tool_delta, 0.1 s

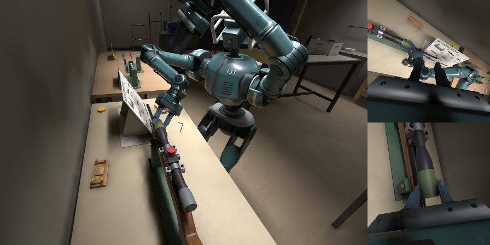R -73 414 600, -38 61 -69, -68 -69 -24, 42. L -19 120 651, -51 86 9, -45 -35 82, 30. Base. Camera 629, 4 55 83, 100 -7 0

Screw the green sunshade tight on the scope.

R498502501531499521491 L500500500 B500500500
